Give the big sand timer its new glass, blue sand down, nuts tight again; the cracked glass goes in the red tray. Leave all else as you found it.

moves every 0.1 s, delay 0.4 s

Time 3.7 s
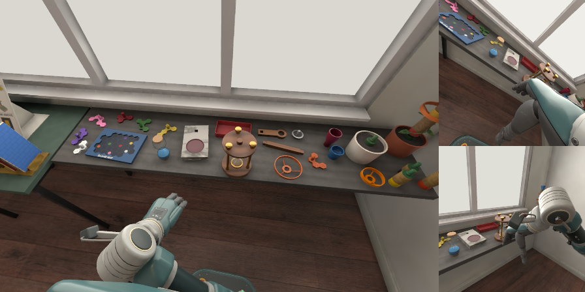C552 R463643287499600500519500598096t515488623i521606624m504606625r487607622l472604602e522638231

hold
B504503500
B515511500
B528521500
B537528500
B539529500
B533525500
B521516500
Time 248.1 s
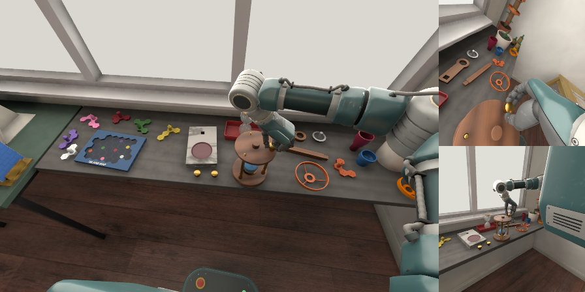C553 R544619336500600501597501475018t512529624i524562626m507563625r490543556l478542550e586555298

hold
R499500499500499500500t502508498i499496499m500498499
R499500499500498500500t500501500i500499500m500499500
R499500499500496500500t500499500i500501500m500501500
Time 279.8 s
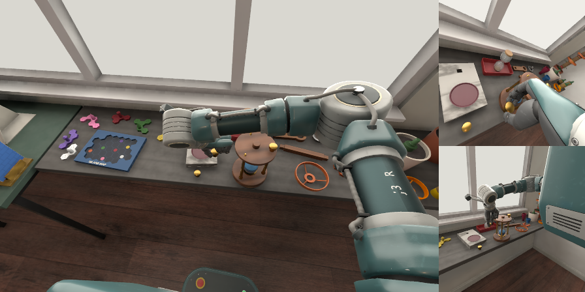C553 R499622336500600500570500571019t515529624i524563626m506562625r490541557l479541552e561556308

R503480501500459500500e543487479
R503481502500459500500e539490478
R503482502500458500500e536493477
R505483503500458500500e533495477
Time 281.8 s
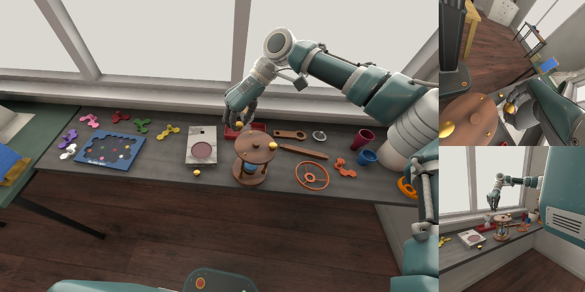C553 R519607347499600500420499440019t515529624i524563625m507562625r490543556l478542551e583556299

R510504504501487498500e486500505
R503501501e494501501
Re497500500
hold
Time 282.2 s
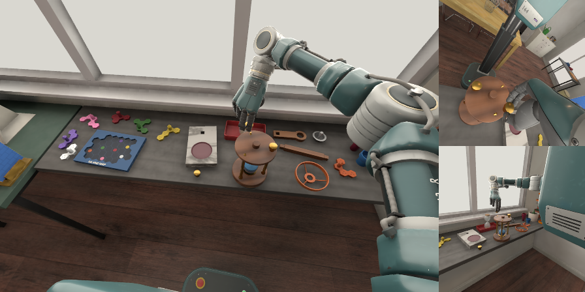C553 R528612352499600499458499409019t516529624i524563625m506562625r490543556l478542551e571557305

Rt500511497m500496499
R500502499
R500504499
R500506499
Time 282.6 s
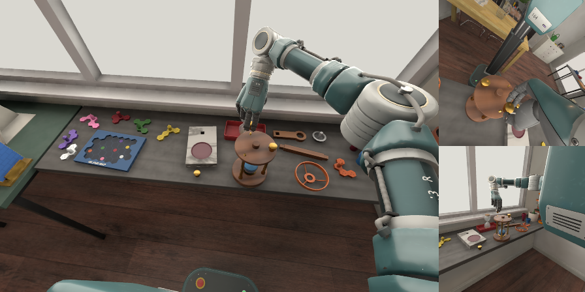C553 R529613352500600500461500408019t516529624i524563625m506562625r490543556l478542551e569557305

R500505499
R499505499
R499505499
R499505499
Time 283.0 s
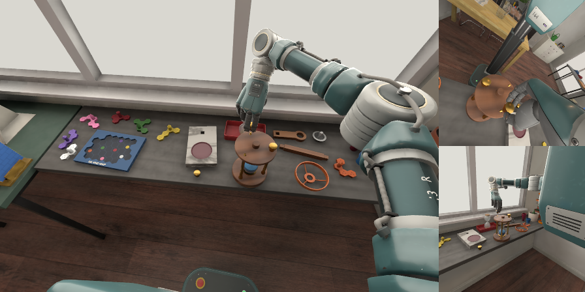C553 R529614352500600500461500408019t515529624i524563625m506562625r490543556l478542551e569558305

R499505499
R499505499
R499504499
R499499499
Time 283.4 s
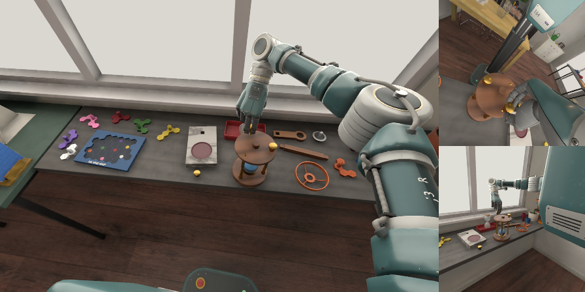C553 R529617352500600500461500408019t515529624i524563625m506562625r490543556l478542551e569560305

hold
hold
hold
hold
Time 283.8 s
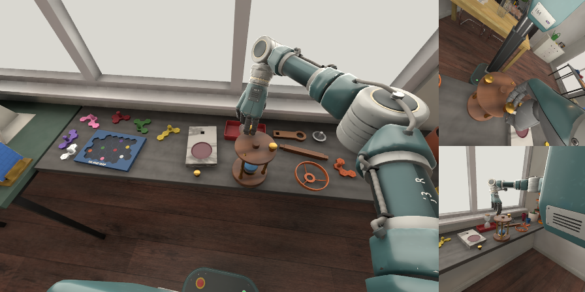C553 R529618353500600500461500408019t515529624i524563625m506562625r490543556l478542551e569560305

hold
R499499498
R499498498
R498497498
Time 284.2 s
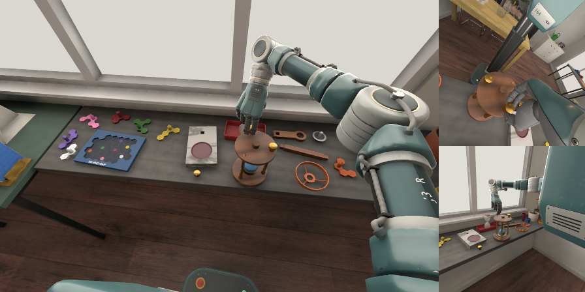C553 R529618353500600500461500408019t515529624i524563625m506562625r490543556l478542551e569560305

hold
R499499498
R499502499
R499504499
R499504499
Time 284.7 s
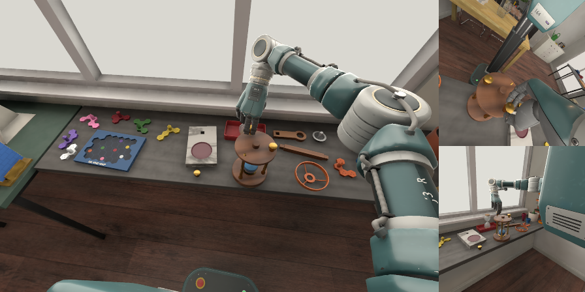C553 R529617352500600500461500408019t515529624i524563625m506562625r490543556l478542551e569560305

R499499499
hold
hold
hold
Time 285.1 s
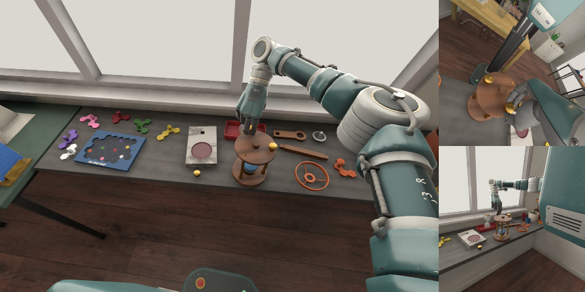C553 R529618352500600500461500408019t515529624i524563625m506562625r490543556l478542551e569560305

hold
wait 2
R499500498500504500500
R499501498500510500500
R499501499500519500500
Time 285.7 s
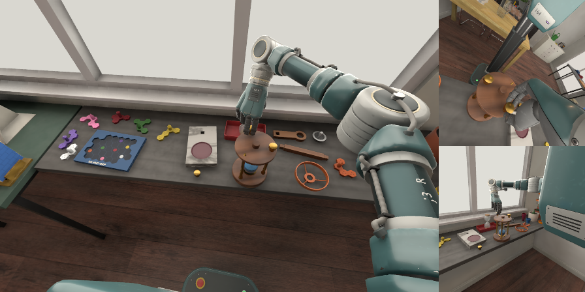C553 R529618352500600500461500408019t515529624i524563625m506562625r490543556l478542551e569560305

R499501500500528500500
R500501500500537501500
R500500499500543501500
R501500499500546501500
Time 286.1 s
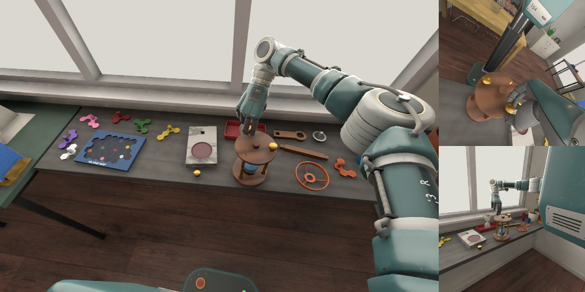C553 R529618352500600500448500415019t515529624i524563625m506562625r490543556l478542551e573561304

R501500500500547501500
R501501500500547501500
R501501499500547500500
R501501499500547500500
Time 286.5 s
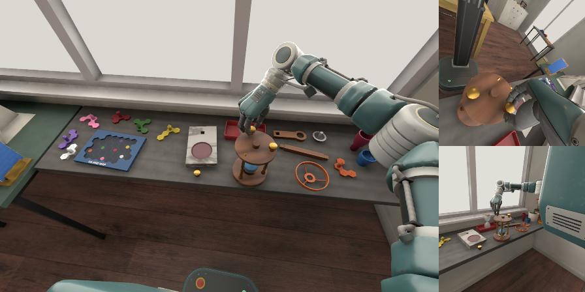C553 R529619352500600500408500460019t515529624i524563625m506562625r490543556l478542551e589565295

R500501499500546500500
R500501499500546500500
R500502499500547500500
R500502498500547500500
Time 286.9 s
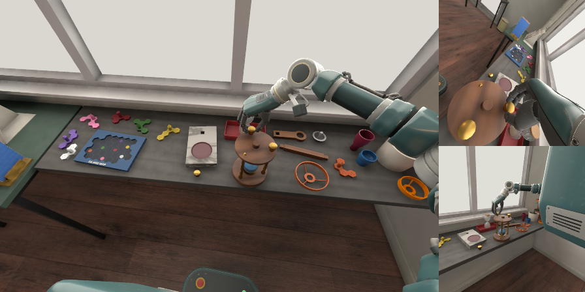C553 R529619352500600499404500529019t514530624i524564625m506563626r490543556l478542551e602564284

R500502498500547500500
R500502499500547500500t502509498m500494497
R500502499500547499500
R500503499500547499500
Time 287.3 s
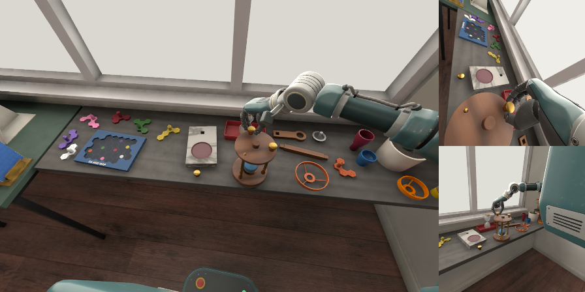C553 R529619352500600499445500584018t514530624i524564625m506563626r490543556l478542551e606559281

R499502499500547499500
R499502498499547499500
R500502499499547499500
R500502499499547499500
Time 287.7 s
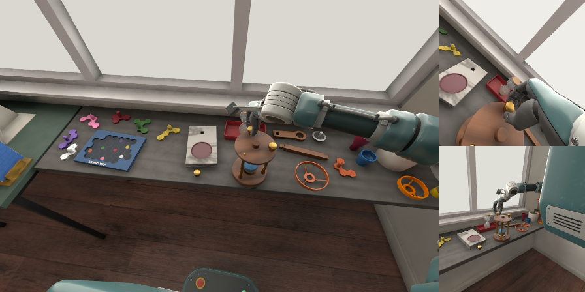C553 R529619353499600500512500599018t515529624i524563625m506562625r490543556l478542551e599562287

R499502498499547499500
R499502498499547499500t502511497m500497499
R499502498499547499500
R499501498499547499500
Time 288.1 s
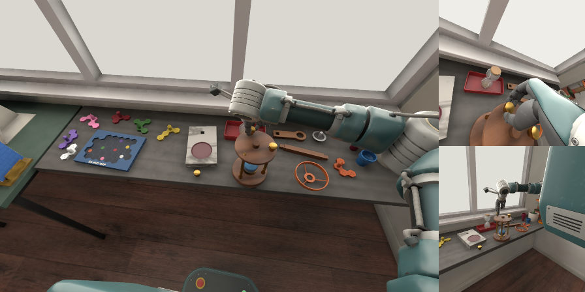C553 R529619353499600501567500574019t515528624i524562625m506561625r490543556l478542551e589565295

R499500498499547500500
R499500499499540500500
R499500499499530500500
R499500499499518500500
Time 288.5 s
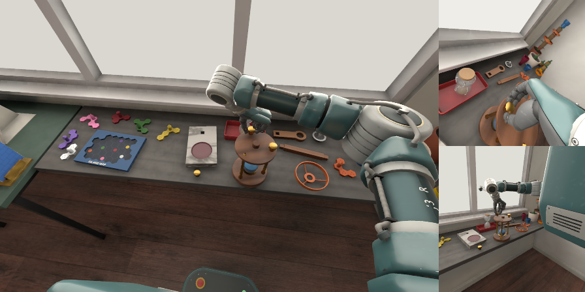C553 R529619353500600501600500505019t515528624i524562625m506562625r490543556l478542551e571562305

hold
hold
R499500498500499500500t503510498i499495499
R499500498500498500500t501505499i500498499m500498499
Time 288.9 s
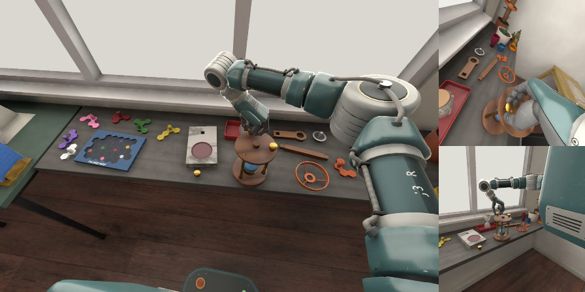C553 R529619353500600500592500460019t514529624i524562625m506562625r490543556l478542551e563556307

R499500499500496500500t499500500i500500499m500501500
R499500499500492499500t499499500i500501500
R499500499501482499500t499498500i500502500m500502500
R499500499501471500500t500498500i500502500m500503500e509477497
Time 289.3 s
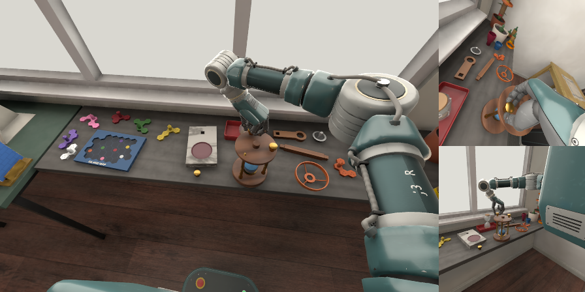C553 R529619352500600500592500460019t515528624i524563625m506562625r490543556l478542551e563556307

R500499499500461500500t500497500i500503500m500504500
R500498499500453499500t500498500i500504500m500505500r500499502l500499501
R500499499500450499500r500498504e528485488
R500499500501449499500r500497505l501498505
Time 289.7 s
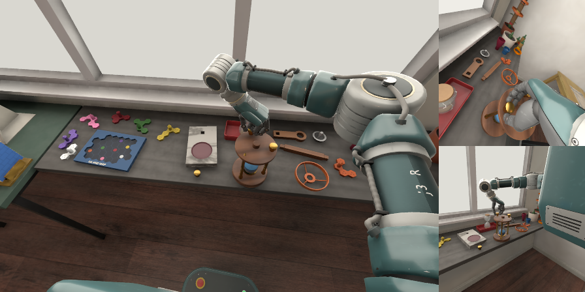C553 R529619352500600500599500486024t514526624i524565625m506564625r490543556l478542551e566551306

R499499499501449500500t501500500r500499506l501499504e536488481
R499499499500449500500
R499499500500449499500r500500504l500500502e537494476
R500499500500449499500r500500502
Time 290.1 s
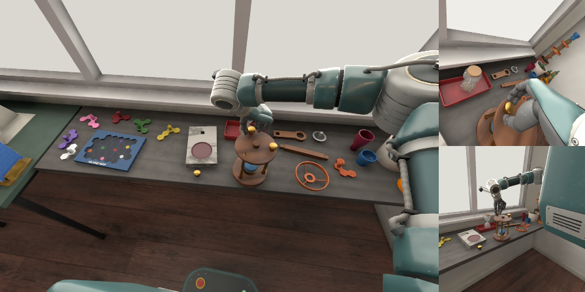C553 R529619353500600500583500556030t514524624i524569625m506569625r490541560l478540553e578543301

R499498500500449500500r500500502l500500502e533498474
R499499500501451501500r500500501l500500502
R499499500501458501500e517495483
R500499500500466500500
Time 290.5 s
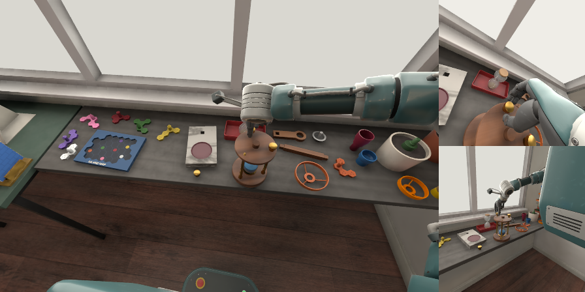C553 R529619352501600500529500596030t515524624i524569625m506569625r490540564l479539557e589541294

R499498501500470500500
R500499501501471500500l501500501
R500499501501472500500
R499499500500473500500e507527499
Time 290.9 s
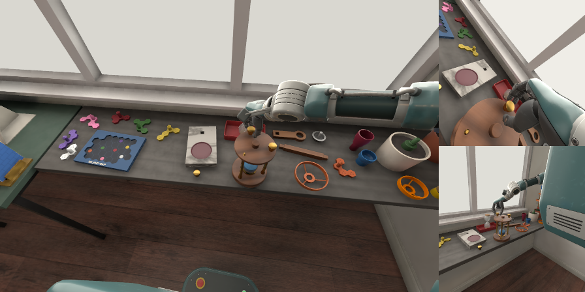C553 R529619352500600500457501590030t515524624i524569625m506569625r490540566l478539559e600538284

R498499499500472500500
R499500498500468500500
R498499499501464499500
R498500499501460499500e485522516
